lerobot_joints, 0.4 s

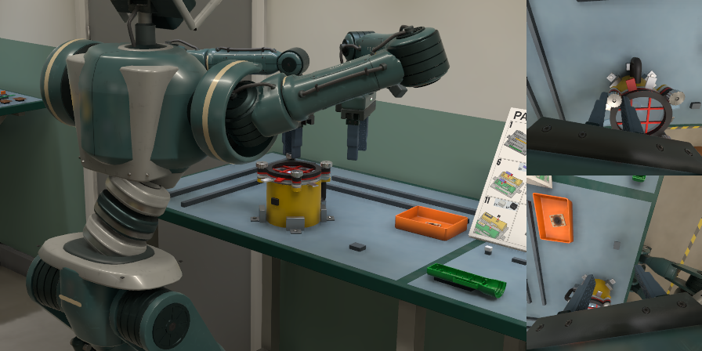R joints 134 59 -124 122 -69 84 124, 370 -252 212, 0 1 -100, -94 -35 0, 70. L joints 90 12 -86 82 89 -94 -128, 479 0 142, 1 1 -100, -31 -95 -1, 25. Torso joints 359. Base. Camera -1089 -1207 659, 74 61 -28, 64 -77 1
{"right_j1.pos": 133.5, "right_j2.pos": 59.4, "right_j3.pos": -123.5, "right_j4.pos": 121.8, "right_j5.pos": -69.5, "right_j6.pos": 83.6, "right_j7.pos": 124.3, "right_grip.pos": 64, "left_j1.pos": 89.5, "left_j2.pos": 11.9, "left_j3.pos": -86.3, "left_j4.pos": 82.2, "left_j5.pos": 88.5, "left_j6.pos": -93.8, "left_j7.pos": -127.9, "left_grip.pos": 22, "t1.pos": 358.6, "forward.pos": 0.0, "left.pos": 0.0, "turn_left.pos": 0.0}

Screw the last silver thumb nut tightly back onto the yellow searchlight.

{"right_j1.pos": 133.4, "right_j2.pos": 59.4, "right_j3.pos": -123.6, "right_j4.pos": 121.9, "right_j5.pos": -69.6, "right_j6.pos": 83.5, "right_j7.pos": 124.4, "right_grip.pos": 64, "left_j1.pos": 89.7, "left_j2.pos": 12.0, "left_j3.pos": -86.7, "left_j4.pos": 82.0, "left_j5.pos": 89.0, "left_j6.pos": -93.4, "left_j7.pos": -160.3, "left_grip.pos": 20, "t1.pos": 359.7, "forward.pos": 0.1, "left.pos": -0.1, "turn_left.pos": 0.0}
